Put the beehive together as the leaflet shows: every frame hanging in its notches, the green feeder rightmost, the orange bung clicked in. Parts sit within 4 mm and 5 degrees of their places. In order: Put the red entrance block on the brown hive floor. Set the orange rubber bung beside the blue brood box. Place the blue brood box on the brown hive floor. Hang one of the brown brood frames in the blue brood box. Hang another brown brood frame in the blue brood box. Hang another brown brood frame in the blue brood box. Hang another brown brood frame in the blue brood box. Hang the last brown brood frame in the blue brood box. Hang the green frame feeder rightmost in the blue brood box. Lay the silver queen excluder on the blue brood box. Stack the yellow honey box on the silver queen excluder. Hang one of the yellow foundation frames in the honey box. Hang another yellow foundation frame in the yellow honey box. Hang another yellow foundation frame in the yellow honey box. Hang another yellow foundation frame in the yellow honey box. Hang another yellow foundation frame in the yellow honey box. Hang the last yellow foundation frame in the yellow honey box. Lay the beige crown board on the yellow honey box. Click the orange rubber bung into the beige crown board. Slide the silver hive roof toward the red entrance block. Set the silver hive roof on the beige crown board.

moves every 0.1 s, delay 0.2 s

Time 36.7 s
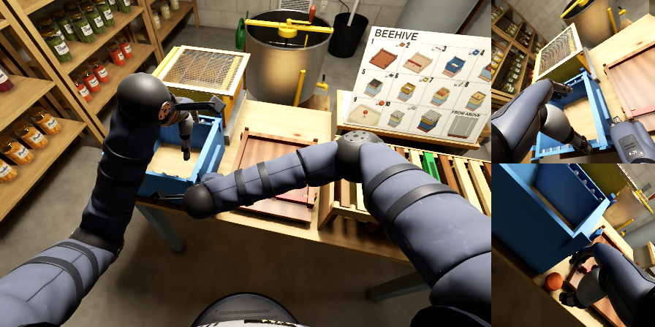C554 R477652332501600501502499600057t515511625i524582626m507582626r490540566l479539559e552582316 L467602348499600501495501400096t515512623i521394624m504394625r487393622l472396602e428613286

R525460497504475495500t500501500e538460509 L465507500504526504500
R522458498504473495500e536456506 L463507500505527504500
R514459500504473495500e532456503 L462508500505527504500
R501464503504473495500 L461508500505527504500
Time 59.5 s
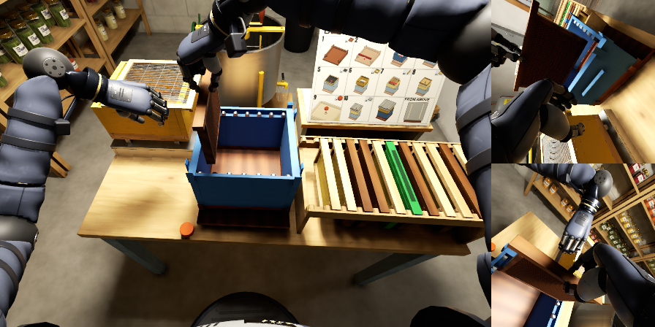C554 R477577362501598517400500505008t516530624i517561626m507545563r490543556l478541551e572533320 L438605364501591541400499504036t515479625i521428626m504427626r488427622l473425609e397598283

R501504500500500502500
R501511500500501503500
R501523501501501503500
R501534501501501502500
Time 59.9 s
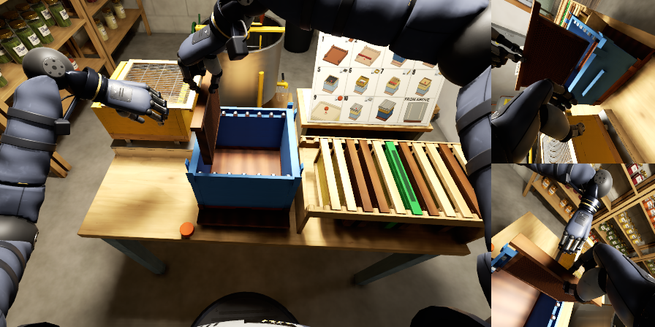C554 R477579362499598518400498505008t516530624i517561626m507545563r490543556l478541551e573533320 L438605364501591541400499504036t515479625i521428626m504427626r488427622l473425609e397598283

R501542500500501501500e503519502
R500544499e500519502
R499545500e498522502
R499544500e497523502
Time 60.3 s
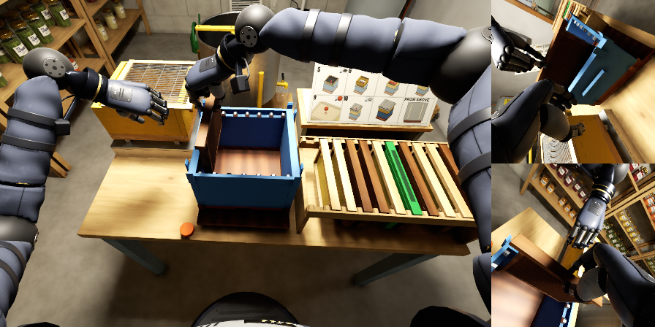C554 R478595362497598518400496507008t516530624i517561626m507545563r490543556l478541551e575541321 L438605364501591541400499504036t515479625i521428626m504427626r488427622l473425609e397598283

R500537500e497517501
R501528499
R501519499
R500512500
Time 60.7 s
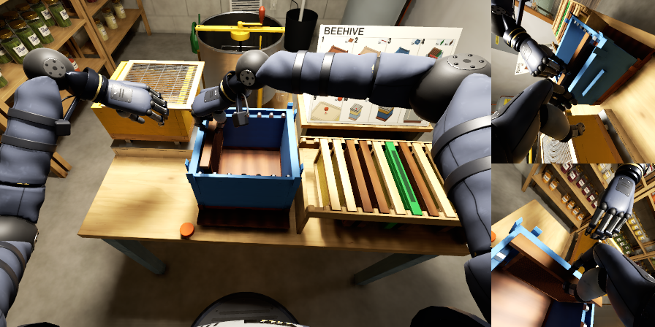C554 R477612363497598518400496507008t516530624i517561626m507545563r490543556l478541551e574550321 L438605364501591541400499504036t515479625i521428626m504427626r488427622l473425609e397598283

R500509500
R500506499
R500502499
hold
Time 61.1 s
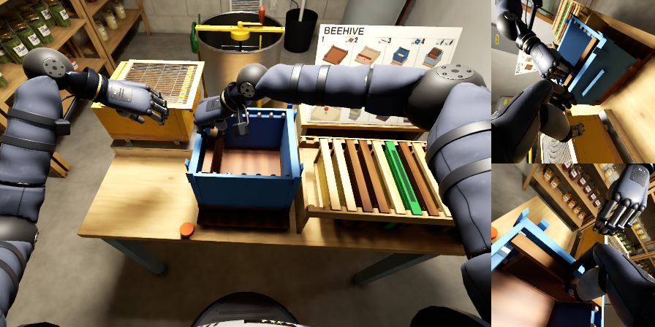C554 R477618363497598518400496507008t516530624i517561626m507545563r490543556l478541551e573554321 L438605364501591541400499504036t515479625i521428626m504427626r488427622l473425609e397598283

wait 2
R500500500499500500500t503516495i501484494
Rt501506499i500494499
R501499500t500499500i500501500
R501499500501500500500t500498500i500502500
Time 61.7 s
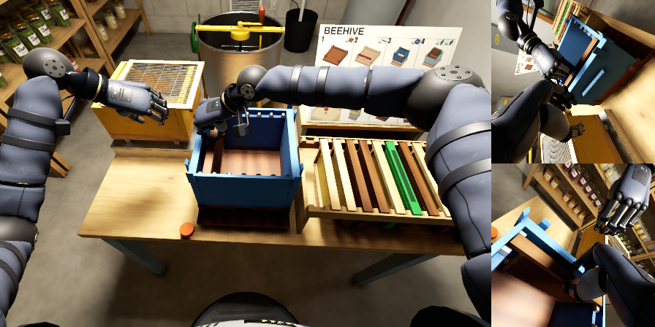C554 R477619362497598518400496507008t516530624i517561626m507545563r490543556l478541551e573554321 L438605364501591541400499504036t515479625i521428626m504427626r488427622l473425609e397598283

R501497500t500497500i500503500
R502494499t500496500i500504500
R504488499t500498500i500505500m500499505r500498503l500499502
R508483499t499500500i499503499m500498507r500498506l501498505
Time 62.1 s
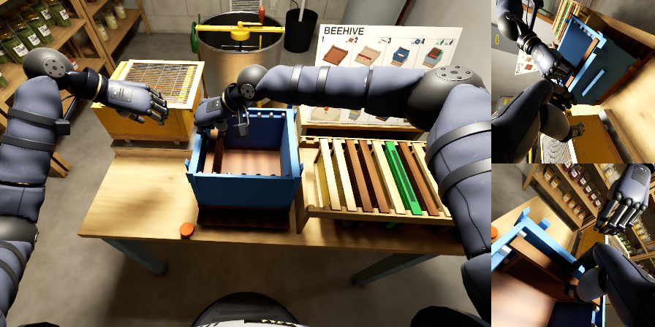C554 R478618363497598518400496507012t516527625i517563626m507545563r490543556l478541551e573554321 L438605364501591541400499504036t515479625i521428626m504427626r488427622l473425609e397598283

R517482496m500498508r500499504l500499504
R528484493m500500506r500500503
R541489491i499500500m500500502r500500502l500500502e537490488 Le500500500
R549494489500500499500m500501502
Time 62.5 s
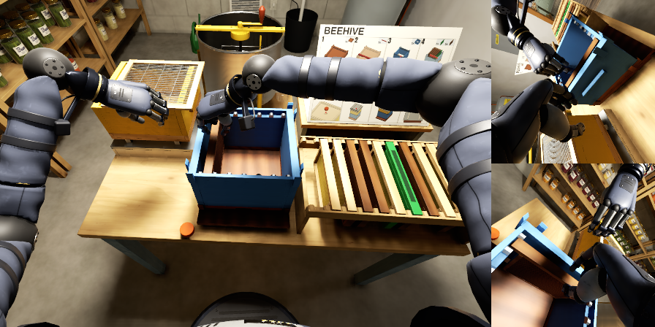C554 R482612362497598518400496507014t515526625i516568626m507543570r490541561l478540555e578551320 L439605364501591541400499504036t515479625i521428626m504427626r488427622l473425609e397598283

R553497488499500499500r500500502
R554498488m499501502r500500502l501500502
R554498488499500499500r500500502e542500472
R554499488r500500502e541498469
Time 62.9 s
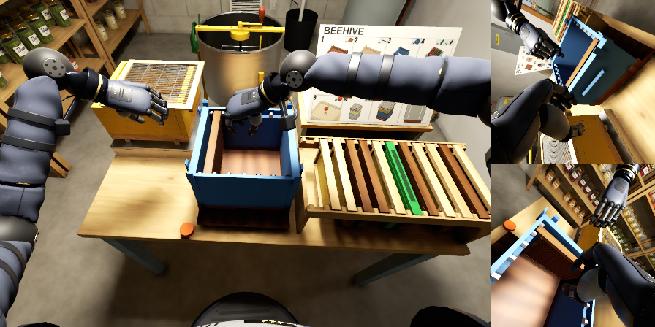C554 R502608357498598519400496507015t515526625i515568626m507543573r490541563l478540557e596548313 L438605364501591541400499504036t515479625i521428626m504427626r488427622l473425609e397598283

R554501488l500500501e537502468
R554504489499499499500r500499501e535504467
R553509490r500499501e530504467
R552514490499500499500
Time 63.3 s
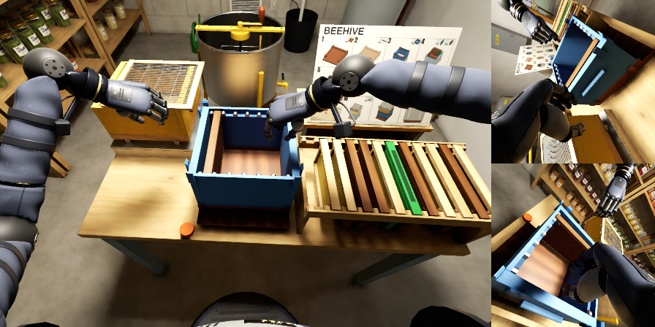C554 R525608352498598518400497507015t515526625i515568626m506544574r490541565l479540559e615549300 L438605364501591541400499504036t515479625i521428626m504427626r488427622l473425609e397598283

R552517490
R552519491500500499500
R552520491500500498500
R550519491
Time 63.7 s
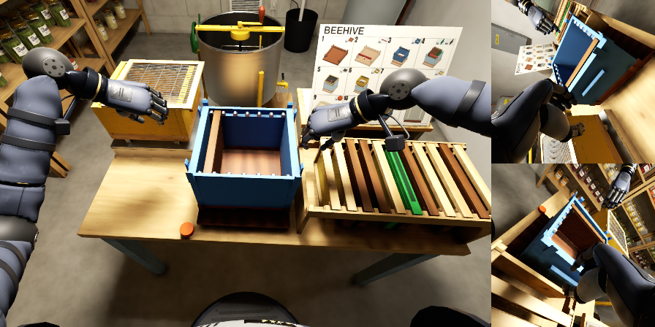C554 R548613348499598518400498507015t515526625i515568626m506544574r490540566l478539559e627551284 L438605364501591541400499504036t515479625i521428626m504427626r488427622l473425609e397598283

R545517491499500499500
R539515493
R528511495
R518507497
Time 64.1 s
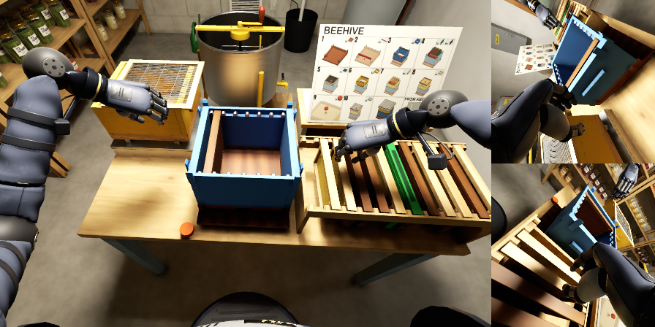C554 R570621344500598518400499506015t515526625i515568626m506544574r490540566l478539559e633554271 L438605364501591541400499504036t515479625i521428626m504427626r488427622l473425609e397598283

R509503499e501496498
hold
hold
hold
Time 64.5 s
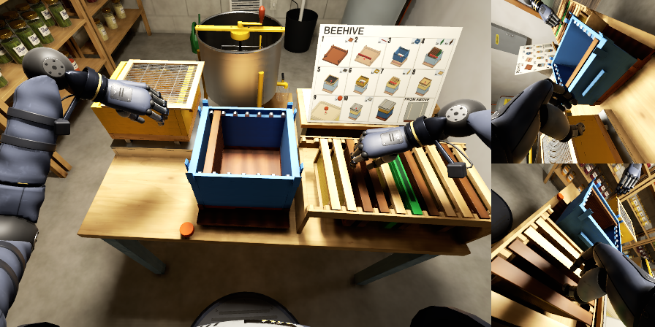C554 R579625342500599517400499506015t515526625i515568626m506544574r490540566l478539559e635554267 L438605364501591541400499504036t515479625i521428626m504427626r488427622l473425609e397598283

R500503499
R499506499
R499509500500499499500
R500510500t500505500i500495500
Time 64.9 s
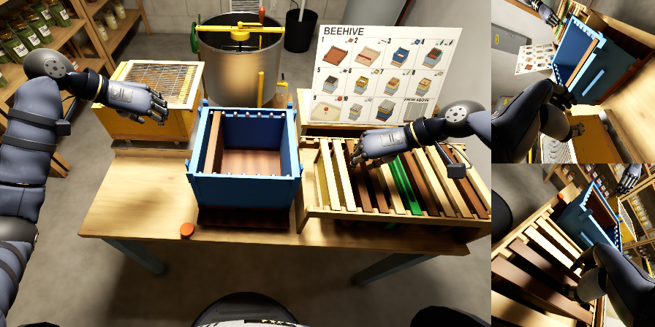C554 R579626342501599517400500507015t515526625i515568626m506544574r490540566l478539559e635554268 L438605364501591541400499504036t515479625i521428626m504427626r488427622l473425609e397598283

R500511500t500506500i500494500
R499510500i500494500
R499506499i501493500
R500504499t501506498i501494498
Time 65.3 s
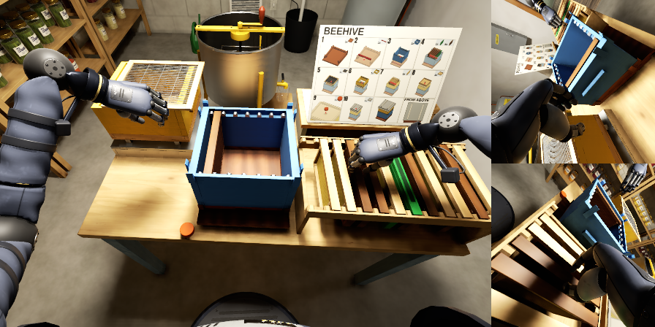C554 R579630342501599517400500506010t515530625i515565626m506544574r490540566l478539559e634555269 L438605364501591541400499504036t515479625i521428626m504427626r488427622l473425609e397598283

Rt501514496i502488496m500500498r500501498l501500498
Rt502521493i503481492m500500497r500500497
R500499500t502522493i503480493l501500497
R500496500m500500497r500500497
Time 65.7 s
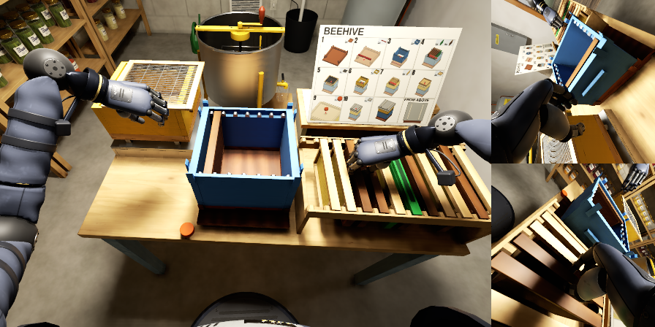C554 R579632342501598517400500506008t515530625i516562626m506544574r490540566l479539559e634556269 L438605364501591541400499504036t515479625i521428626m504427626r488427622l473425609e397598283

R500488500i503480493m500500497r500500497l501500498
R500478500i503480492m500500497l500500498
R499467500t503521493m500500497r500500497l500500498
R499458500
